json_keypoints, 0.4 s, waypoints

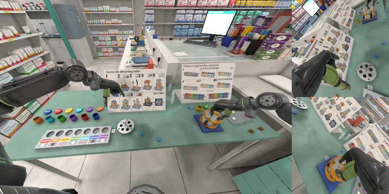R 519 -307 111, 1 2 -100, 70 71 2, 11, tips 15 29 124, 15 65 125, 6 45 63, -10 43 56, -22 42 51. L 453 250 203, 0 0 -100, -82 58 0, 65, tips 15 7 124, 15 -101 125, 6 -43 74, -10 -40 66, -21 -39 59. Base. Camera 105 16 553, 74 14 -65, 19 -98 0
{"right": {"points": [517.4, -309.4, 231.4, 508.1, -318.0, 111.1, 529.8, -296.0, 111.8], "thumb": [15.0, 29.2, 124.0], "index": [15.1, 64.9, 124.6], "middle": [6.5, 45.4, 62.7], "ring": [-10.1, 43.3, 55.8], "little": [-21.9, 41.9, 51.1]}, "left": {"points": [453.2, 250.1, 322.8, 418.3, 274.4, 202.9, 487.4, 225.4, 202.8], "thumb": [15.0, 7.4, 124.2], "index": [15.0, -101.4, 125.1], "middle": [6.4, -43.1, 74.5], "ring": [-9.8, -40.2, 65.9], "little": [-21.3, -38.8, 59.4]}, "base": [0.0, 0.0, 0.000]}

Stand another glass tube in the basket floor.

{"right": {"points": [518.0, -309.4, 231.3, 506.4, -320.1, 111.0, 531.8, -294.5, 111.6], "thumb": [14.8, 25.5, 124.1], "index": [15.0, 69.7, 124.6], "middle": [6.4, 45.5, 62.7], "ring": [-10.4, 42.7, 56.0], "little": [-21.2, 41.0, 51.9]}, "left": {"points": [453.8, 250.1, 322.6, 419.0, 274.1, 202.7, 487.5, 225.6, 202.5], "thumb": [15.0, 7.2, 124.3], "index": [15.0, -102.2, 124.5], "middle": [6.4, -43.1, 74.6], "ring": [-9.8, -40.2, 66.0], "little": [-20.6, -38.9, 59.5]}, "base": [0.1, 0.1, 0.000]}
